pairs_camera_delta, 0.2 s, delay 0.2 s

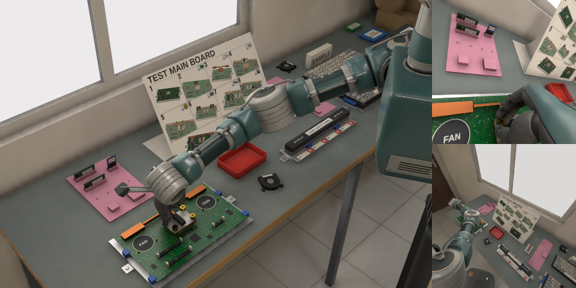R -129 188 1286, 0 83 56, -9 -56 83, 7, tips 15 35 124, 23 57 125, 6 56 124, -10 43 56, -22 42 51. Base. Camera 1802, 0 -78 -63

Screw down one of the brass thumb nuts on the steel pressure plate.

position x=-1 y=-5 z=-1 rotation rx=+0.0 ry=-27.8 rz=-22.9 grip=+5 thumb thumb_x=+0 thumb_y=-3 thumb_z=+0 index index_x=+0 index_y=+3 index_z=-1 middle middle_x=+0 middle_y=+3 middle_z=+0 ring ring_x=+0 ring_y=+0 ring_z=+0 little little_x=+0 little_y=+0 little_z=+0 | base forward=+0 left=+0 turn_left=+0.0
